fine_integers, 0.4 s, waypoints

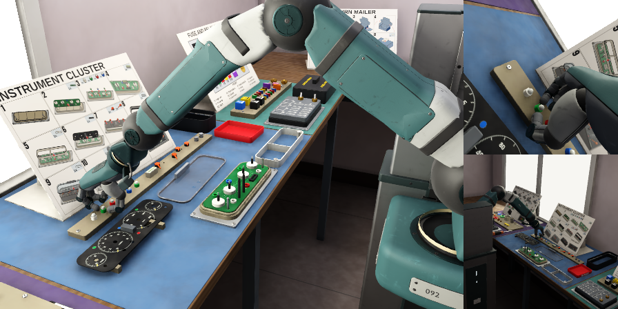R 98 -669 9, -13 -4 -99, 22 -98 1, 9, tips 17 30 107, 18 64 108, 6 43 74. Base. Camera 679 -89 514, -82 -38 -43, -42 91 -1
9802,-66931,867,30894,3440,-2100,850,1730,3017,10666,1761,6389,10765,624,4345,7387,0,0,0

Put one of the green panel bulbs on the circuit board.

9866,-66937,621,30860,3425,-2080,443,1727,3510,10653,1772,5853,10846,616,4372,7484,2,0,-1
